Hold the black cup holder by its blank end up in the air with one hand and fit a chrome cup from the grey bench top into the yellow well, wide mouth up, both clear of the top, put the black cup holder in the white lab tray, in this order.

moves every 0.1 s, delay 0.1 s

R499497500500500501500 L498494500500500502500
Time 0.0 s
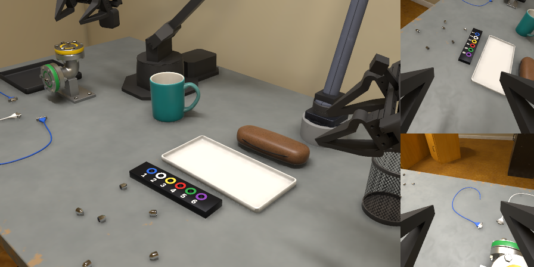C528 R427563497463544418410504542066 L539563373433560543543485589066

R498496499500499502500 L497494501
R498494497499497503500 L494495502
R499491494499492506500 L490497504
R500489490499487509500 L485501508499500501500
R501486486499483512500 L481502511497501500500
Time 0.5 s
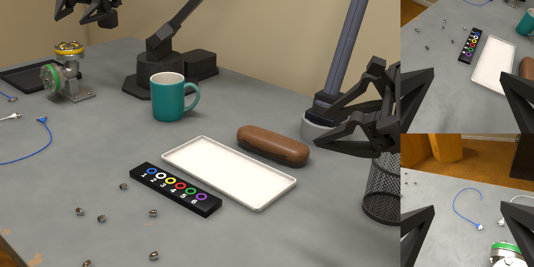C528 R427562495467542416407500536066 L538565374433561543543485589066

R502486484499481514500 L479503514496502499500
R503486483498480514500 L478504515495503498500
R504487483497479515500 L477505514494504498500
R504487482496480515500 L477505514494504498500
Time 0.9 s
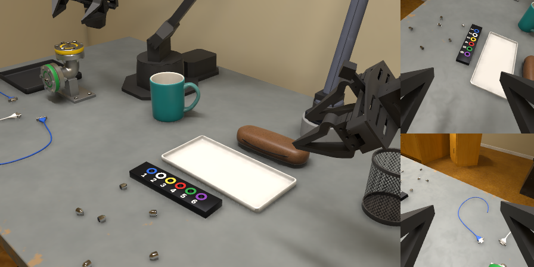C528 R428560491478539410402488518066 L533568378437565543545486588066

R504488482496480515500 L477505514494504498500
R505489481495480515500 L478505514494504498500
R506489481495480515500 L480505514494505497500
R507490480494481515500 L480505514494505497500
